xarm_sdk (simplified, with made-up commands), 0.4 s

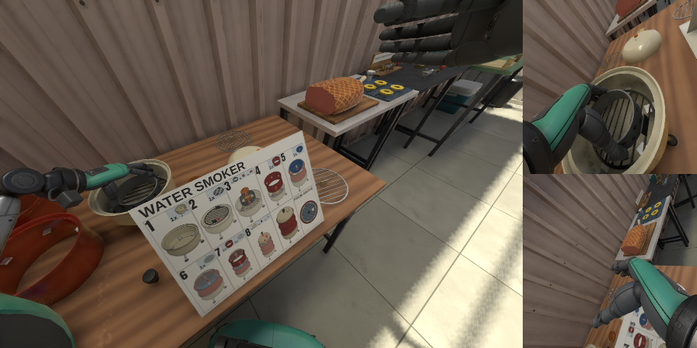R 488 -100 482, 39 91 -16, 89 -41 -18, 96, tips 15 -12 123, 21 106 124, 4 106 125, -13 107 122, -28 104 102. L 425 447 107, 17 -7 -98, -95 27 -19, 96, tips 15 19 118, 22 -115 120, 3 -113 122, -12 -109 121, -28 -103 103. Base. Head 10 36. Camera 163 14 509, 69 14 -72, 16 -99 -3
right.set_servo_cartesian([488.5, -100.2, 481.6, -132.3, -76.2, 18.4])
right.set_gripper_position(850)
right.move_thumb(15.0, -12.0, 123.1)
right.move_index(21.1, 105.6, 124.2)
right.move_middle(4.0, 106.3, 125.3)
right.move_ring(-12.5, 106.7, 121.6)
right.move_little(-28.1, 104.4, 102.2)
left.set_servo_cartesian([424.9, 446.9, 107.4, -169.3, -1.0, -106.0])
left.set_gripper_position(850)
left.move_thumb(15.3, 19.3, 118.5)
left.move_index(22.4, -114.9, 120.2)
left.move_middle(3.5, -113.0, 122.4)
left.move_ring(-12.5, -109.4, 120.7)
left.move_little(-27.8, -103.1, 102.8)
base.move(0.0, 0.0, 0.0)
head.move(9.6, 35.6)

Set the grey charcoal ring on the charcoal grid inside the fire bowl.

right.set_servo_cartesian([488.8, -99.9, 481.7, -132.3, -76.2, 18.5])
left.set_servo_cartesian([424.8, 447.1, 106.0, -169.5, -1.1, -106.0])
left.move_thumb(13.2, 24.6, 115.3)
left.move_index(21.3, -117.5, 116.8)
left.move_middle(3.5, -117.7, 118.5)
left.move_ring(-12.5, -117.4, 115.6)
left.move_little(-28.0, -114.3, 94.6)
